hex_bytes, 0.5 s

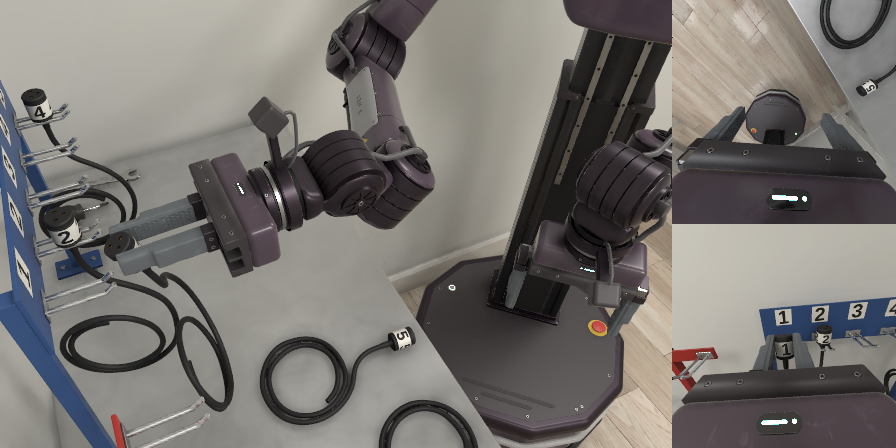R -181 392 341, -91 3 -42, -42 0 91, 24. L 276 597 418, 0 100 0, -94 0 34, 110. Camera 728, 0 73 69, 100 0 0

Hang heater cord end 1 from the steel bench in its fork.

7EE8039DC800800800FFC800800800800800800000
